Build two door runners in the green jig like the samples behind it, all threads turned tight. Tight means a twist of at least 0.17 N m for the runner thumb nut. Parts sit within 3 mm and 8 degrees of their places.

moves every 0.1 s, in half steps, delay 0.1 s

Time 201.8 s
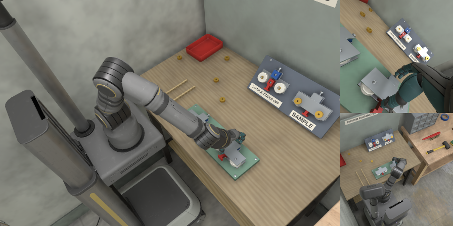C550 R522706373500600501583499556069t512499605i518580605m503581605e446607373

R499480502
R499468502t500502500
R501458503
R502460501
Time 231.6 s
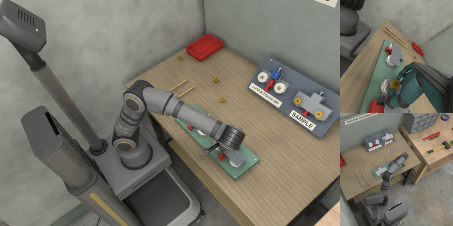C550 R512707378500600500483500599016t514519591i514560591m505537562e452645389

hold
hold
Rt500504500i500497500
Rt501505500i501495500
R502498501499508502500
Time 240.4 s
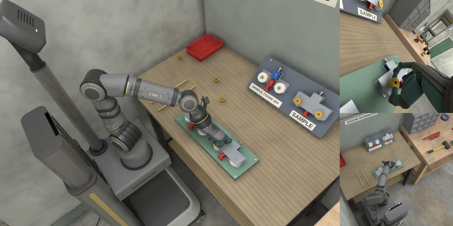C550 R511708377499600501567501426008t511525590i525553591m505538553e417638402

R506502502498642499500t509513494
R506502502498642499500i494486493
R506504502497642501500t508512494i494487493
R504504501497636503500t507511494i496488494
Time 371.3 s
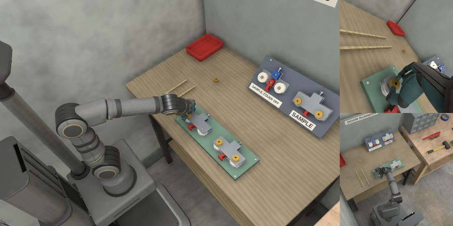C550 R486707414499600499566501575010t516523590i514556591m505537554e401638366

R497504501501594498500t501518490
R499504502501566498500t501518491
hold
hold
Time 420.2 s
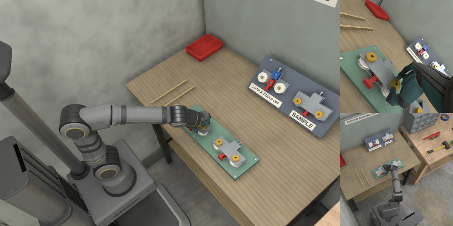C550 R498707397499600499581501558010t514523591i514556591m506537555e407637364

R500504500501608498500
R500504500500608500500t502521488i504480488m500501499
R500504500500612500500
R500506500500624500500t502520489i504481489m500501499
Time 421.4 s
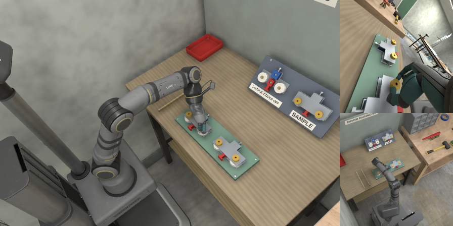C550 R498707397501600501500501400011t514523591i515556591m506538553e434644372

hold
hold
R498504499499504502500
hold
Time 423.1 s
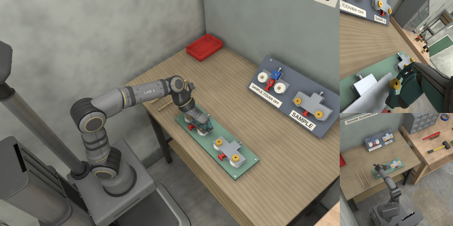C550 R497707397499600501579502438015t514519591i514559592m506536558e412638370

R504498499501378496500
R506496500501384496500
R504496499499388496500
R504498499499388497500
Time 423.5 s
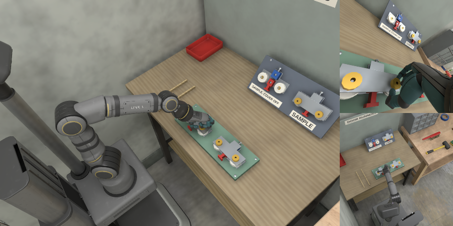C550 R497707397498600500600502505015t514519591i514559592m506536561e401638368

R504498499501384498500m500500501
R504500501501378498500
R504498501503372499500
R503498503503368497500
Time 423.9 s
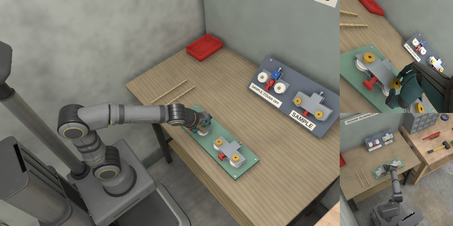C550 R497707396498600499577502564016t514519591i514559592m506536562e407638364

R503498503503364499500
R503498503503364499500
R502500501503382499500
R500500500502404501500
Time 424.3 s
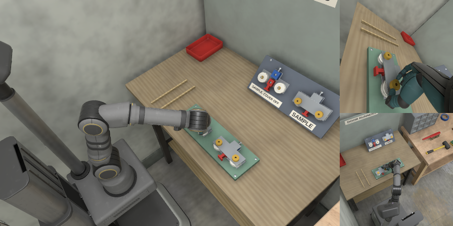C550 R498707397500600499511501599015t514519591i514559592m506536562e423640368

R498500499502440501500
hold
R500500500
hold
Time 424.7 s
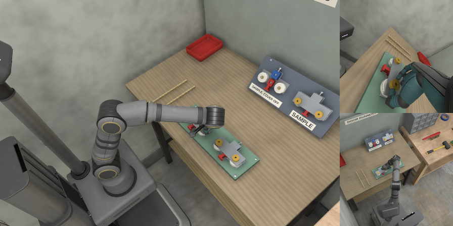C550 R498707397500600500469500595015t514519591i514559592m506536562e433644370

hold
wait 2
R500500500500498500500t501505500i501495500
R500500500500500500500
R503500499500508500500i500496500
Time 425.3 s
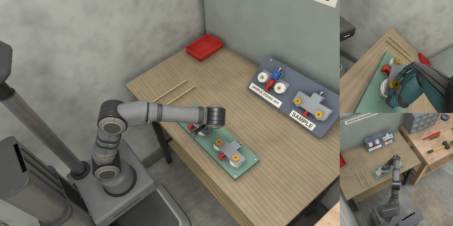C550 R498707397500600500468500595012t514521591i515557592m506536562e433644370

R503500499500522500500t500502498i500496498
R501500498500548500500t501512494i502488493m500500498
R500502500500578500500t502520490i504481488m500500497
R500502500500610500500t503522489i505479487
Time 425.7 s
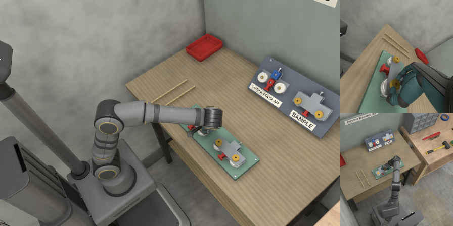C550 R498707397500600500483500599009t514523590i515555591m506536561e431643369

R500502500500632500500t503523488i505478486m500500497
R501504498500642500500t503522488i505479487m500500497
R501504498500642500500t502521489i504480488
R501504498502632501500t502520490i504481489m500500497
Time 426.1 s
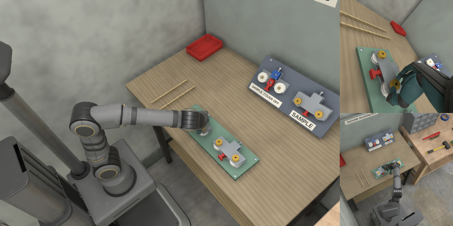C550 R498707397500600499553501585009t514524590i515555591m506536557e415638366

R501504498503620499500t502518491i504481490e437498505
R500504500503612499500t502517491i503482490m500500497
R500504500501608498500t502516492i503483491
R500504500500606500500m500501498
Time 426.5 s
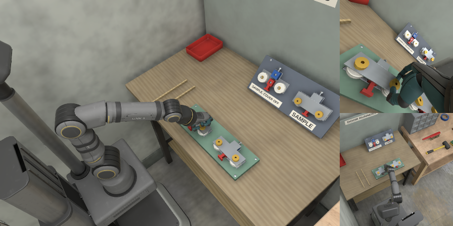C550 R498707397499600500595501531009t515524591i515555591m506536554e403637365

R500506500498608499500t502515493i502484492
R500506500498620499500m500501499
R499504502498634499500t502514493
R503504503499646497500t504514493
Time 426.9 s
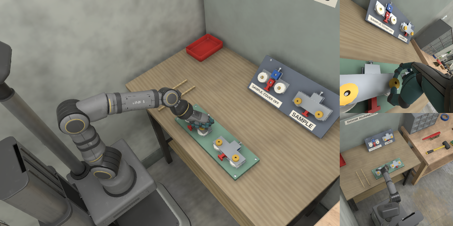C550 R497707396498600501595502468008t512524590i523554591m506538553e403637369

R504502501499652497500t505515493
R504502501496654499500
R504504501496652501500t506514493
R503504499496632501500t506513494i493487493
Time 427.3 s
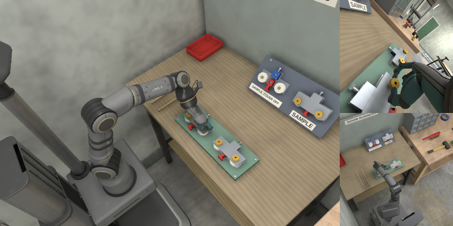C550 R497707397500600502539502408008t512524591i524553592m506538553e423640370

R503504499496604501500t507511495i493489493
R501504498497564501500t506510495i496489494
Rt504509496i501491496
R501504498499512502500t502508496i501492496
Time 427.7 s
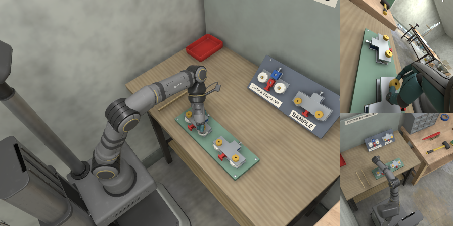C550 R498707397501600500484501401010t517523591i515555592m506538553e439647373

hold
Rt501509496i501491496
Rt501512495i502489495
R501502498t501507498i501494498
R501500498499498502500t500501500i500499500
R501500498499480502500t500499500i500501500
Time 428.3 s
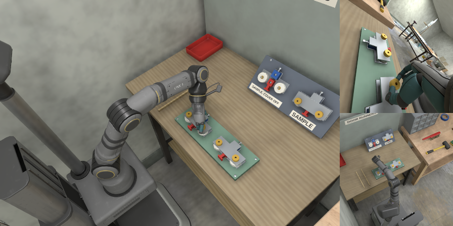C550 R498707397501600500481501402010t517523590i515555591m506538553e440648374

R503500499499446502500t500498500i500502500
R503498499500412500500t500497500i500502500
R501498498500386500500t500497500i500502500
R500498500500372500500i500502500
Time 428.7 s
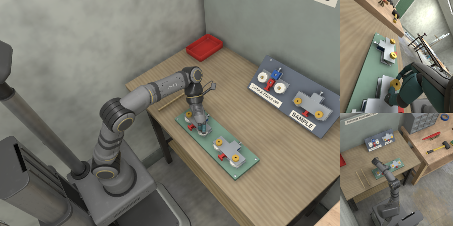C550 R498707397500600501513501401014t517521590i514557592m506538553e435645373

R501498498500366500500t499499500m500499504
R501498498500364500500t498500500m500498506
R501498498498364499500t498500500m500499507
R502500501500366500500t498500500m500500505
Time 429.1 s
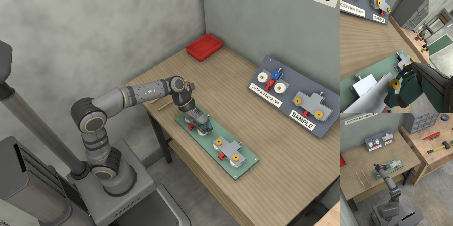C550 R498707396499600501578502437015t516519590i514559592m506536557e415638370

R502498501501374498500m500501504
R504496499501380496500
R506494500501388496500
R506496500499390496500
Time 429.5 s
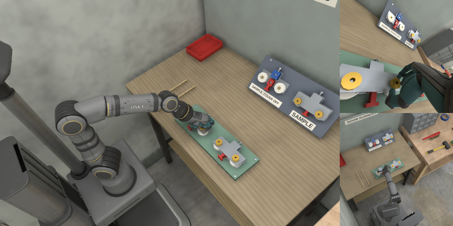C550 R497707397498600500600502504016t514519590i514559592m506537562e402638368

R504498499501390498500
R504500501501384498500
R504500501501378498500
R503498503503372497500
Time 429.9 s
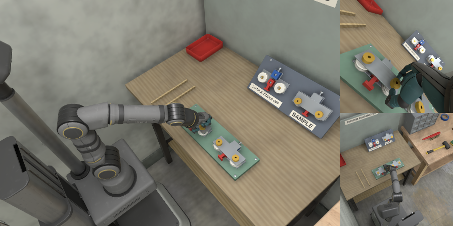C550 R498707396498600499579502562016t514519590i514559592m506537562e405637364

R503498503503366499500
R503498503503364499500
R502500501503368499500
R500500500503388499500
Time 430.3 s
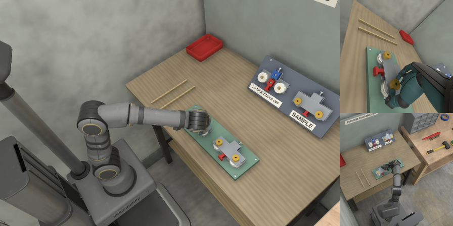C550 R498707397500600499515501599016t514519590i514559592m506537562e420639367

R500500500502414501500
R500500500500448500500
hold
hold
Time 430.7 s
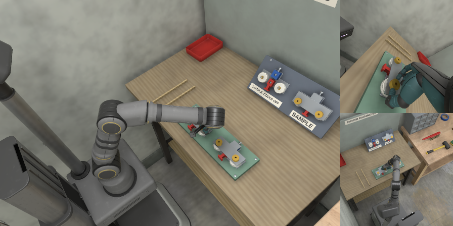C550 R498707397500600500469500595016t514519590i514559592m506537562e433643370

hold
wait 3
Rt500504500i500496500
R500500500500502500500t500505500i500495500
R500500500500510500500
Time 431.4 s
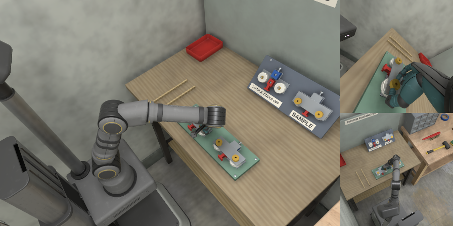C550 R498707397500600500467500594013t514521591i514557592m506537562e433644370

R500500500500522500500t500502500i500499500
R500500500500548500500t501507497i502491496m500500499
R500502500500578500500t502516492i504483490m500500497
R501502498500610500500t503522488i505478485
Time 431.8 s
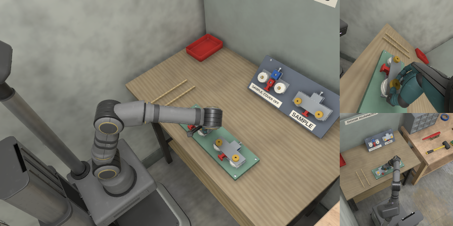C550 R498707397500600499483501599010t514523590i515555592m506537562e431642369

R501502498500632500500i505479487m500500497
R499504497502642501500m500500497
R499504497502642501500t501520490i504480488
R499504497502634501500t501518491i504481489m500500497
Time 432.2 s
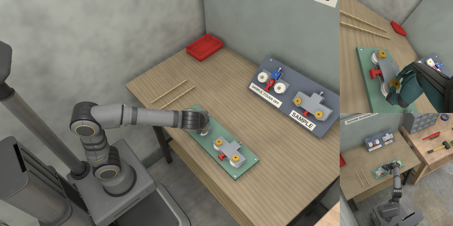C550 R498707397500600499553501585009t515524590i514555592m506537558e415638366

R498504499501622498500t501517492i504481490
R500504500501612498500t500516492i503482490m500500498e453502517
R500504500501606498500t500515493i503483491m500500498
R499504502500606500500t500514493m500500498
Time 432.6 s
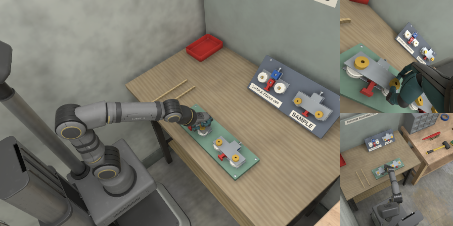C550 R498707396499600500595501531009t516524590i516555592m506537555e403637365

R499504502500608500500m500501498
R501504504498620499500i495485492
R501504503499634497500t505513494
R502502501499646497500
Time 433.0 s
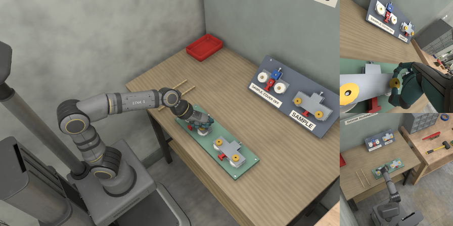C550 R497707397498600501595502468008t511524590i524554591m506538553e403638369

R502502501499652497500t507512495
R504502501498654499500i495486493
R504504501496652501500t506511495i495487493
R503504499496632501500t505510495i496488493
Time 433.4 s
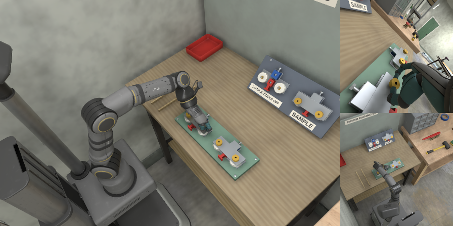C550 R498707397500600502539502408009t515524591i519554592m506538553e423640370

R500504500496602501500t503508496i498490495
R501502498497564501500i500491496
R501502498t500507497i501492496
R501502498
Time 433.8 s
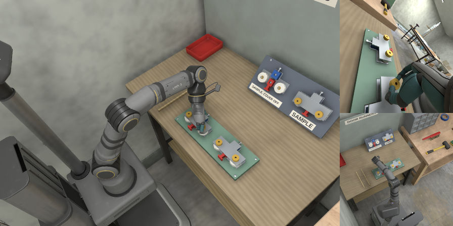C550 R498707397501600500485500401010t518523590i515554592m506538553e439647374

hold
hold
Rt500507498i501493497
R501500498499492502500t500503499i500497499
R501500498499462502500t500499500i500501500
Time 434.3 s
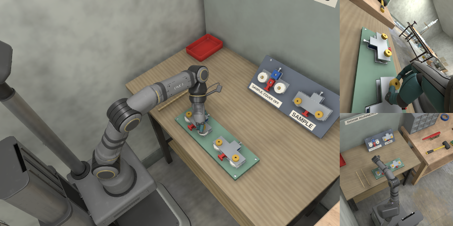C550 R498707397501600500482500402010t518523590i515554592m506538553e440648374

R501498498499426502500
R501498498500394500500t500498500i500502500
R501498498500376500500t499497500i500502500
R501498498500368500500t499496500i500503499
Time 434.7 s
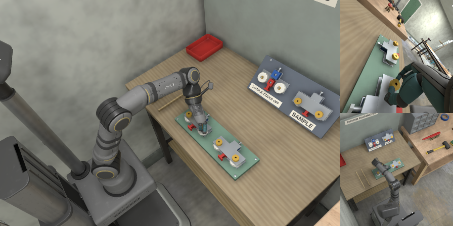C550 R498707397500600501523501403013t518521590i514557592m506538553e433644372

R501498498498364499500i500502500
R500500500500364500500t499500500i500502500m500499503
R500500500500364500500t498501500m500499506
R502498501501370498500t498501500m500498506
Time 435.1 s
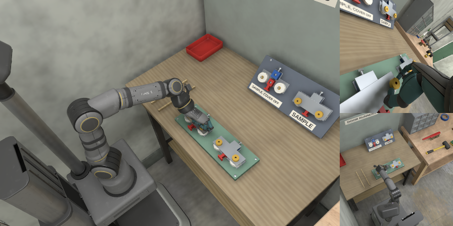C550 R497708397498600500585501447017t517519590i514559592m506537554e412638370

R504496499501378496500m500500505
R506494500501386496500t499500500m500500503
R506496500501390496500
R504498499501392498500
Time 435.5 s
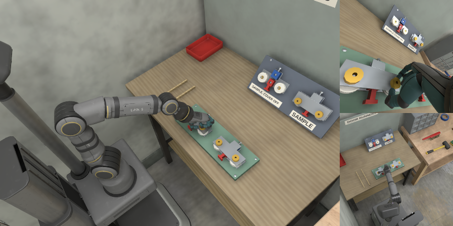C550 R497708397499600500599501513016t515519590i514560592m506537560e401638368

R504498499501388498500
R504498501501382498500m500500501
R504498501501374496500
R503498503503366497500
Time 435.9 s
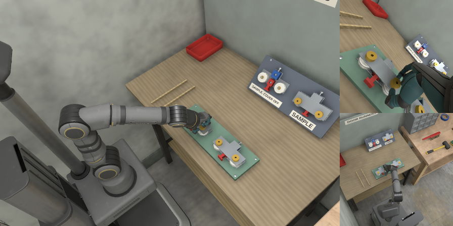C550 R498707396498600499572502569016t515519590i514560592m506536561e406637364

R503498503503364497500
R504500501503364499500t499500500
R502500501502380501500
R500500500502402501500m500500501
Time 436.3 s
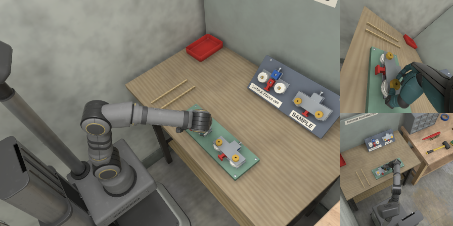C550 R498707397500600499504501600016t514519590i514560592m506536562e422640368

R498500499502436501500
R498500499500466500500
hold
R500500500
